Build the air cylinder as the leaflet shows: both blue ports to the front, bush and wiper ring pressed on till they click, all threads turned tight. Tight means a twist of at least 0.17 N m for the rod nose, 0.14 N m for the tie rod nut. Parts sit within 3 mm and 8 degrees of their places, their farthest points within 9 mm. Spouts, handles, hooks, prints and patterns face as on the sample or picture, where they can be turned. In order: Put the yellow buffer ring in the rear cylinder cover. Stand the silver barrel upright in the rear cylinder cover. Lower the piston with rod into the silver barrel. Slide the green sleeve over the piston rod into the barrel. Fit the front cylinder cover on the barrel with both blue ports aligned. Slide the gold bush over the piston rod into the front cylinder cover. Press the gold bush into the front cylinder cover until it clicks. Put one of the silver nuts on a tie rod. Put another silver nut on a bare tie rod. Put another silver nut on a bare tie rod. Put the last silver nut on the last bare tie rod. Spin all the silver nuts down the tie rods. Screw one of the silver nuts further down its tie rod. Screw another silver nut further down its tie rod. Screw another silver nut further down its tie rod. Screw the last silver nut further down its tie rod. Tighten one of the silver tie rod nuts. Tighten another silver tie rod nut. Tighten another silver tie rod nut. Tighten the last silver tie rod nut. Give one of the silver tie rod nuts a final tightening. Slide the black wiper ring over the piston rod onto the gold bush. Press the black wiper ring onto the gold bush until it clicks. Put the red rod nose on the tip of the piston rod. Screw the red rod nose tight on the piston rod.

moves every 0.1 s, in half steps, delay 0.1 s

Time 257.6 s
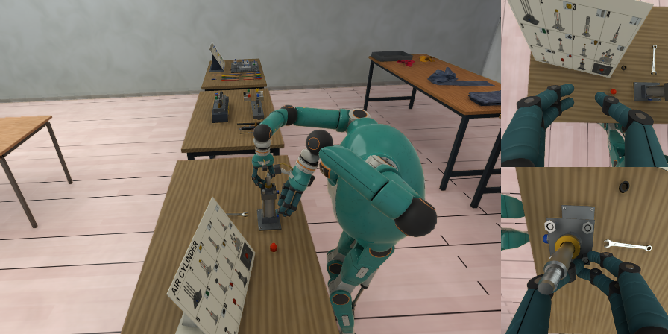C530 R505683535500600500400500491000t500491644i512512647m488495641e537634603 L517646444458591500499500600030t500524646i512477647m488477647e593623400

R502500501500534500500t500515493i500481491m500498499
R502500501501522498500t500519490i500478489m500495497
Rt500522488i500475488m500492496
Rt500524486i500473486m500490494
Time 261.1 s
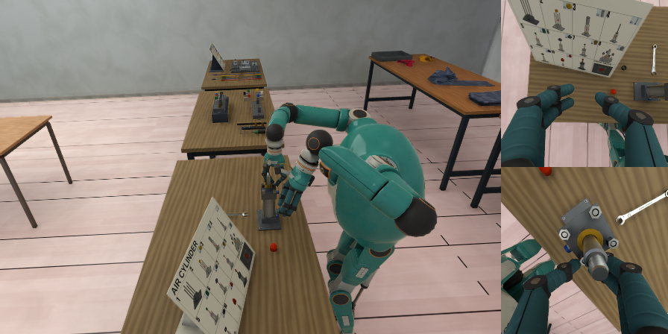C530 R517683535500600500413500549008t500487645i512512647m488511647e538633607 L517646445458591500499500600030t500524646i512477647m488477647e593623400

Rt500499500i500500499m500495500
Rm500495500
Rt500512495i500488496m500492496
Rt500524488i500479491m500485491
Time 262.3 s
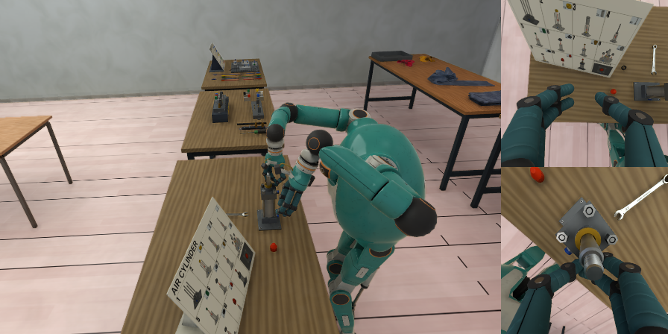C530 R517683535500600500422500563000t500491644i512512647m488497642e538632607 L517646445458591500499500600030t500524646i512477647m488477647e593623400

R500500500500536500500
R500498500500536500500
R500498500500536500500t500528482i500470484
R500500500500536500500
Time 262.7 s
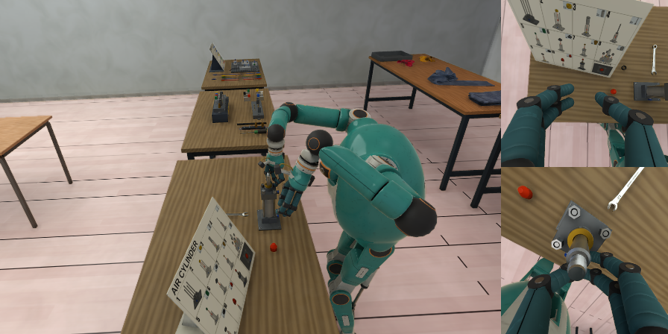C530 R518683535500600500442500581000t500491644i512512647m488496641e538632607 L517646444458591500499500600030t500524646i512477647m488477647e593623400

R500498500500536500500
R500498500500536500500
R500500500500534500500
R500498500498536499500
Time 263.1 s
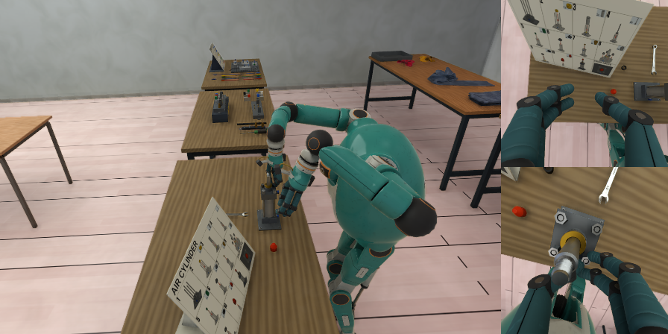C530 R518683534500600501469499595000t500491644i512512647m488496641e538631606 L517646444458591500499500600030t500524646i512477647m488477647e593623400

R500498500498536499500
R500500500500536500500
R500498500500536500500
R500498500500536500500
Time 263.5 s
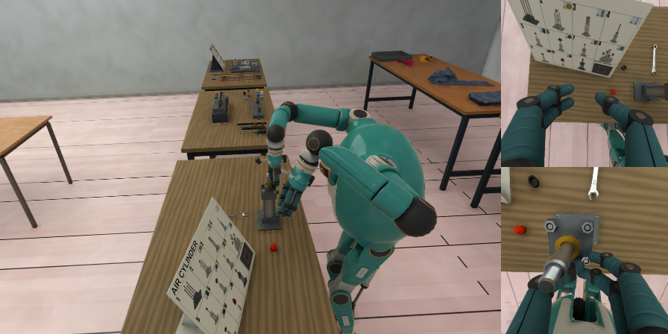C530 R517683534500600500491500600000t500491644i512512647m488496641e538631606 L517646444458591500499500600030t500524646i512477647m488477647e593623400

R500500500500532500500
R500498500500520500500
hold
hold
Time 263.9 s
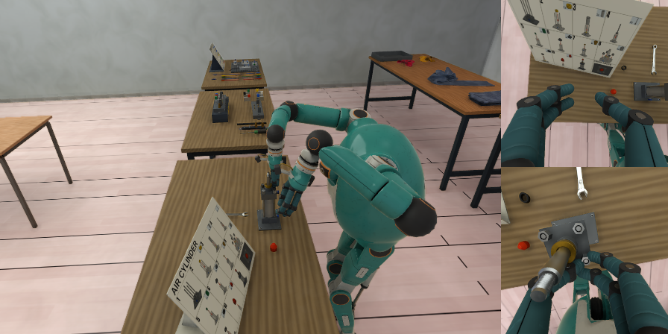C530 R517683534500600501513499599000t500491644i512512647m488496641e538630605 L517646444458591500499500600030t500524646i512477647m488477647e593623400

Rt500522488i500477489m500491495
R500496500t500508496i500492497m500497498
Rt500499500i500501500m500501500
Rt500498500i500502500m500502500
Rt500497500i500503500m500503500
R500496500t500497500i500503500m500504500
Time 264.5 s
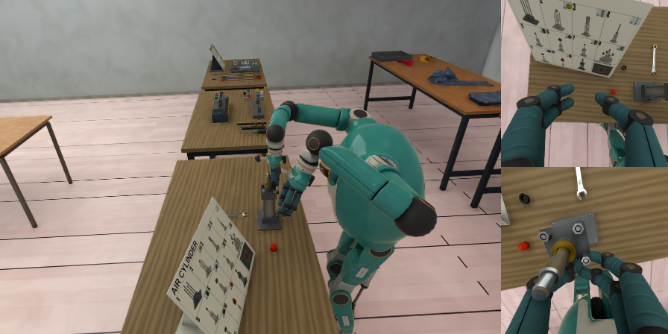C530 R517683534500600501513499599000t500489645i512514647m488497642e538630605 L517646445458591500499500600030t500524646i512477647m488477647e593623400

R500482500t500494500i500506499m500515503
R501466498500502500500t500494500i500505499m500517504
R502468494500508500500t500495501i500502500m500515504
R501480492500514500500
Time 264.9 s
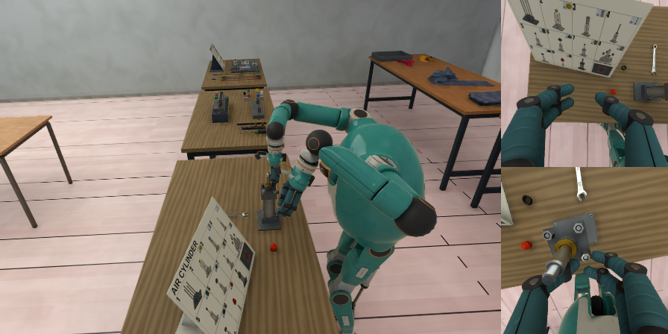C530 R517679533500600501514500599013t500483645i512519647m488509644e538628605 L517646445458591500499500600030t500524646i512477647m488477647e593623400

R499490489500518500500i500499500m500505501
R499496489497524501500t500499500m500503501
R500500485497532501500
R500500481500540500500
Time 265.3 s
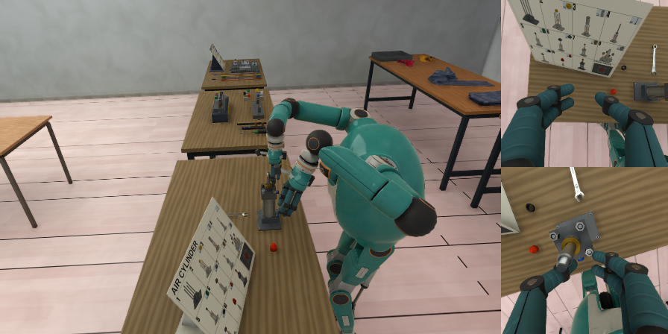C530 R517676531500600500531500595021t500481646i512519647m488518646e539625602 L517646445458591500499500600030t500524646i512477647m488477647e593623400

R500500475500552500500
R498500472499558502500
R499502477497552501500
R500502481498544499500
